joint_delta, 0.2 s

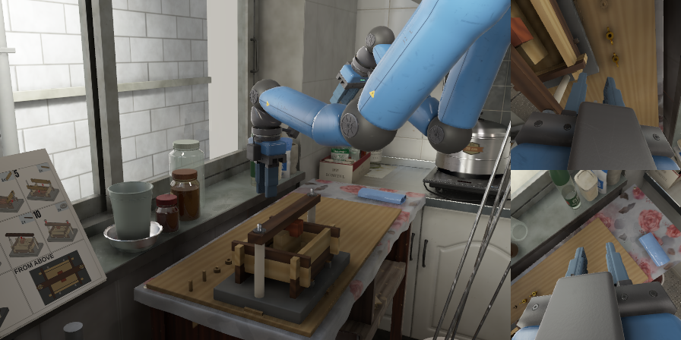R joints 33 8 129 1 -98 -1, 473 -467 356, 54 -34 -77, -53 -85 0, 32. L joints -32 32 69 0 -101 89, 532 -68 177, -1 0 -100, 83 -56 0, 29. Torso joints 820. Base. Camera 97 915 496, 42 -88 -24, -90 -43 1

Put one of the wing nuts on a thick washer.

L525523415498567630500 B500500500
